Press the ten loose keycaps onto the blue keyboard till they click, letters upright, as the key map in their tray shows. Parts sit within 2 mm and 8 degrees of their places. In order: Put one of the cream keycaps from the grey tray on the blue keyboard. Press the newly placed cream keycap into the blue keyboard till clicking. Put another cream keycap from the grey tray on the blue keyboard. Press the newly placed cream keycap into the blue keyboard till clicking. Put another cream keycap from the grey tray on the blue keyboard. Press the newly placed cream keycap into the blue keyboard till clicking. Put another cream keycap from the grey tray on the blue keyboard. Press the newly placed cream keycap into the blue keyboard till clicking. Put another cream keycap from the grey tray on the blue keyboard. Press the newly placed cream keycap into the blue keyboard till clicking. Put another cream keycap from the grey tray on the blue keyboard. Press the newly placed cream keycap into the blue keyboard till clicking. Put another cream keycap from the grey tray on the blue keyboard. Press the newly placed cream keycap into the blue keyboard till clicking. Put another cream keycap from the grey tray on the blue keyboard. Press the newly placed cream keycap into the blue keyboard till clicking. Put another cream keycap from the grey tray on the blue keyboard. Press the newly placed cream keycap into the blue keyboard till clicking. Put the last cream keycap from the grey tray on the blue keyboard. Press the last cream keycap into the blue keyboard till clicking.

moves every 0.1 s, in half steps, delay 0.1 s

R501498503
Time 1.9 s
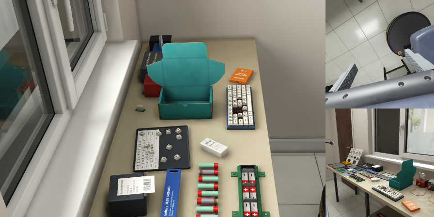C533 R649691557500600500529500596110e700611622

B501502499
B505508497
B510517495
B516526492
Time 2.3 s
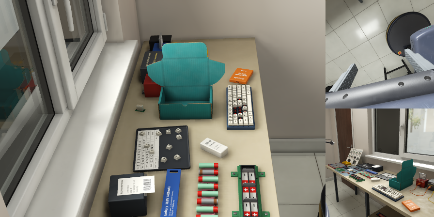C533 R646691556500600500530500595110e697611620

R496502499 B521533489
B525540487
B528546485
B531550484
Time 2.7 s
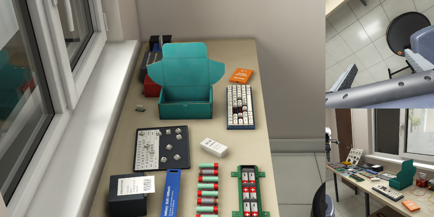C533 R628691546500600500534500594110e681611608

B533553482
B535556481
B537558481
B537558481
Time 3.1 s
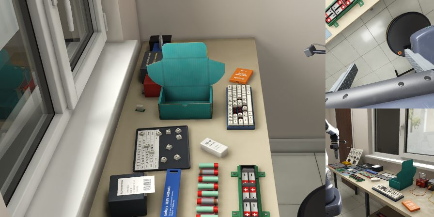C533 R602691532500600500539500592110e658611592

B535557481
B534556482
B532552483
B530547484
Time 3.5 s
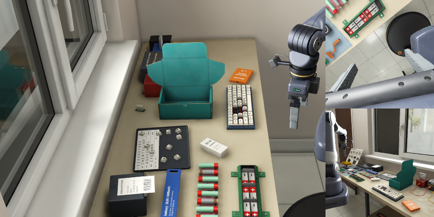C533 R578691522500600500543500590110e640611580

B526541486
B521535489
B516527491
B512519494
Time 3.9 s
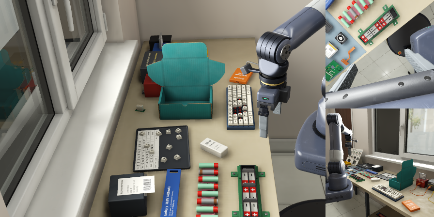C533 R557691514500600500547500588110e619611568

B507511496
hold
hold
hold
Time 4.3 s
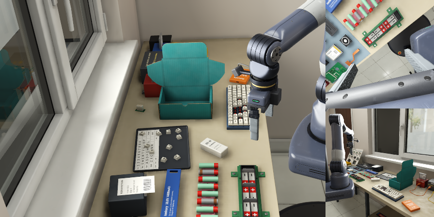C533 R554691514500600500548500588110e616611567

hold
hold
hold
hold
R493500512
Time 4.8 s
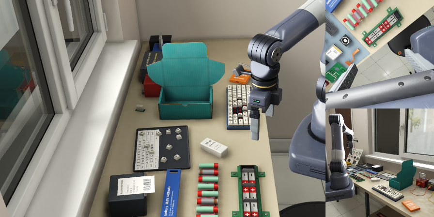C533 R554691514500600500548500588110e616611567

R484500528
R468498552498498499500
R453498572499496497500
R444500586499492496500
